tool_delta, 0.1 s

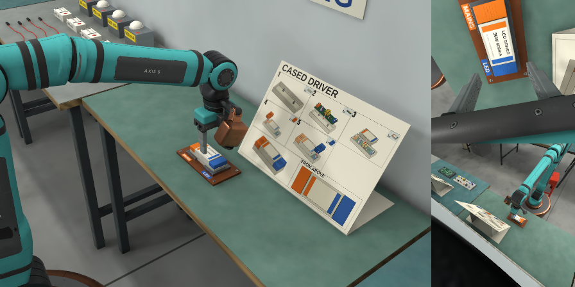R 9 735 1039, 0 100 0, 81 0 59, 70. Camera 823, 1 58 82, 100 -1 0

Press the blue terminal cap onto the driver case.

R540500457500500500500
